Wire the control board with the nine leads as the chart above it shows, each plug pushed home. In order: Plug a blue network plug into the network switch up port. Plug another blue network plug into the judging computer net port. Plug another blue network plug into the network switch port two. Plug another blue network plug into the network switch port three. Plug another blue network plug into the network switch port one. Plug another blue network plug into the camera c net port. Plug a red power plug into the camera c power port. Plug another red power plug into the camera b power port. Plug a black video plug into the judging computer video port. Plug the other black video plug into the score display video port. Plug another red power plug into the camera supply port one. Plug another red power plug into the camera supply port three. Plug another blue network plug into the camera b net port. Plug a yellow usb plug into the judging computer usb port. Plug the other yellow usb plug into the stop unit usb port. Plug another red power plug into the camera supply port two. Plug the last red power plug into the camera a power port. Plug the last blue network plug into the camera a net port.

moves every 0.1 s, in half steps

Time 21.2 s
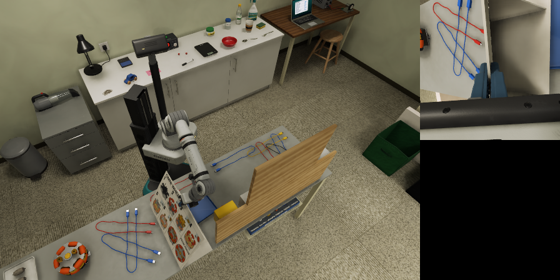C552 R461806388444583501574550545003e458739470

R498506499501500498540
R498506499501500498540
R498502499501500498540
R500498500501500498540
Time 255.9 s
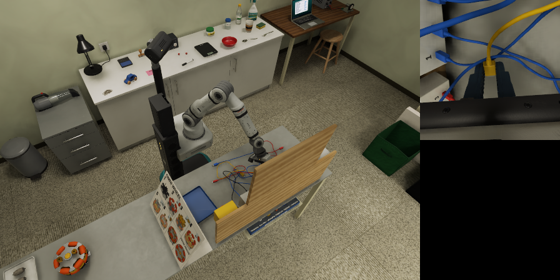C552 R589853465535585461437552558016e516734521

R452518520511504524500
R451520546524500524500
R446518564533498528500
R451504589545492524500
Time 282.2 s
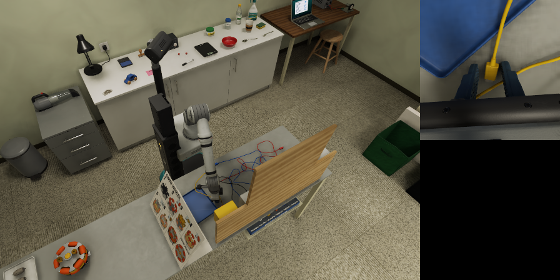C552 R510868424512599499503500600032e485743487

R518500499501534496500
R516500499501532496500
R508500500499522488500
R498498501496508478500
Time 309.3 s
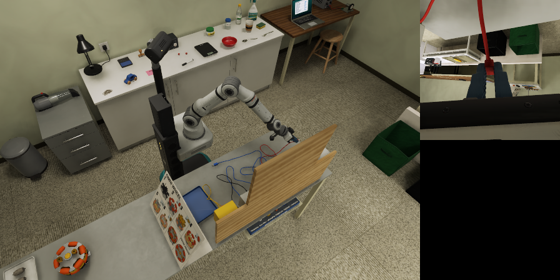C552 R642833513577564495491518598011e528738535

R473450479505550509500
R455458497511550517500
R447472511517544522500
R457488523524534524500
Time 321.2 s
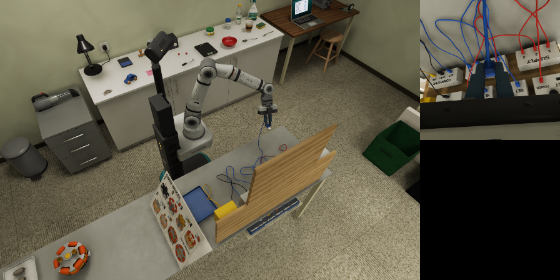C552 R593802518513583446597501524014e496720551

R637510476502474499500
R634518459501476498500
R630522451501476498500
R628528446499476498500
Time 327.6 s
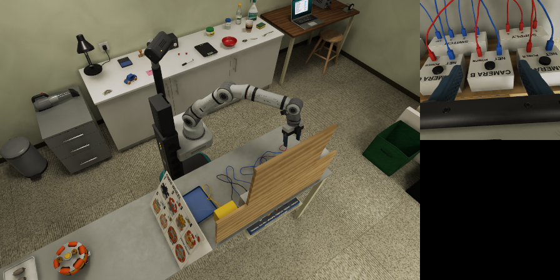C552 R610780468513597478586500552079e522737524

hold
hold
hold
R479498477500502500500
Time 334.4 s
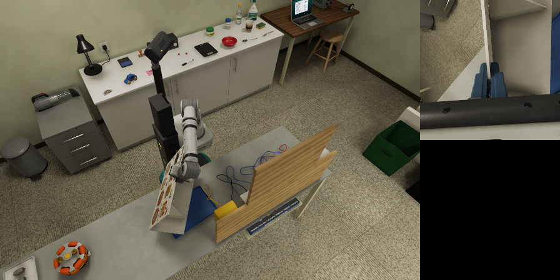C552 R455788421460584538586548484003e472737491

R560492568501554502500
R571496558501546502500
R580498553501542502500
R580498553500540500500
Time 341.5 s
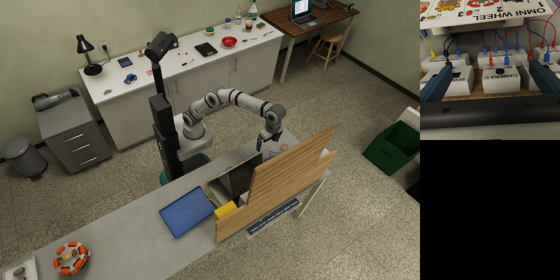C552 R573764450500600500585500552109e510735512

hold
hold
hold
hold
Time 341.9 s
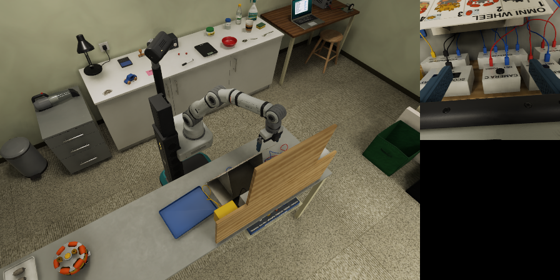C552 R573764450500600500585500552109e509735512

hold
hold
hold
hold
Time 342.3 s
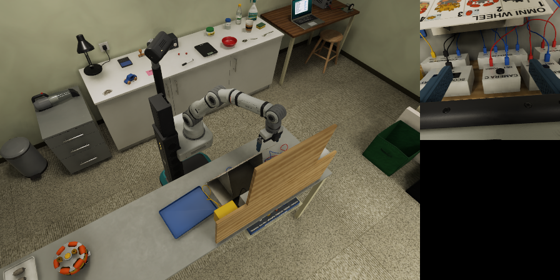C552 R572764450500600500585500552109e509735512

done
